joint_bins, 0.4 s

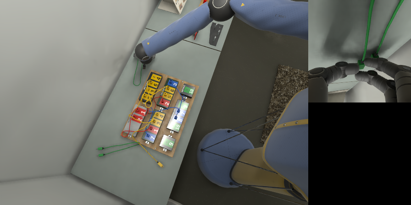R joints 79 1 -125 53 -62 -28 121, 1006 -85 877, 47 -41 -78, 82 54 21, 0, tips 0 -12 158, 15 18 162, -15 1 156. Torso joints 937. Base. Camera 444 428 2005, 23 -22 -95, -79 -62 -5

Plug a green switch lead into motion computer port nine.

135 132 133 139 120 126 131 0 128 128 128 128 128 128 128 128 128 128 128 128 128
